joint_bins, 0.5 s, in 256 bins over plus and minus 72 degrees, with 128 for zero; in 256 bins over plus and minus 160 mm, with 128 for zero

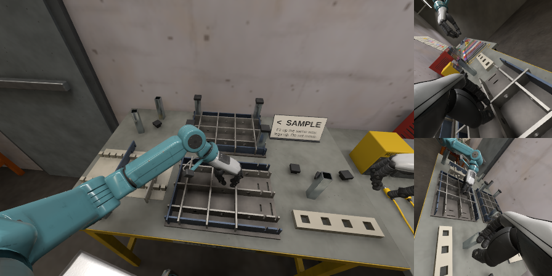R joints 106 72 -110 100 117 -51 -43, 462 -318 225, 0 1 -100, 50 87 1, 13, tips 15 33 124, 21 61 125, 5 60 125. L joints 36 23 -39 95 63 -72 -38, 448 59 81, 2 -7 -100, -22 97 -8, 12, tips 16 -34 124, 22 -60 126, 4 -61 125. Torso joints 396. Base. Head 18 44. Camera 119 25 607, 68 23 -70, 32 -95 0

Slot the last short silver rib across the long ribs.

128 128 128 128 128 128 128 34 128 128 128 128 128 128 128 128 128 122 152 143 130 150 124 109 31 128 128 128 128 128 128 128 128 128 128 128 128 128 128 128
